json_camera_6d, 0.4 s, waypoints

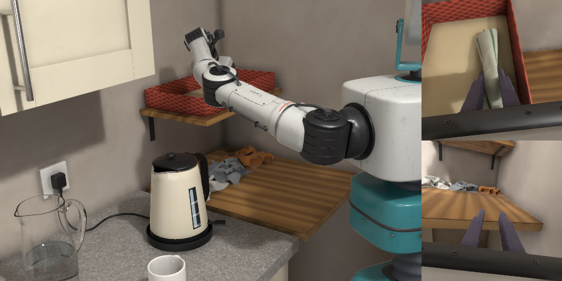R 462 147 1523, -68 -20 70, 73 -25 64, 31. L 61 -158 1608, 39 51 77, 84 14 -52, 27. Base. Camera 672, -4 -94 -33
{"right": {"position": [0.462, 0.147, 1.523], "rotation": [-0.047, -0.947, -0.319, 0.727, -0.251, 0.639], "gripper": 0.031}, "left": {"position": [0.061, -0.158, 1.608], "rotation": [0.373, -0.849, 0.374, 0.843, 0.141, -0.519], "gripper": 0.027}, "base": [0.000, 0.000, 0.000]}

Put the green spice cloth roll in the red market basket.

{"right": {"position": [0.462, 0.146, 1.523], "rotation": [-0.047, -0.947, -0.319, 0.727, -0.251, 0.639], "gripper": 0.031}, "left": {"position": [0.055, -0.158, 1.612], "rotation": [0.373, -0.849, 0.374, 0.843, 0.142, -0.518], "gripper": 0.025}, "base": [0.000, 0.000, 0.000]}
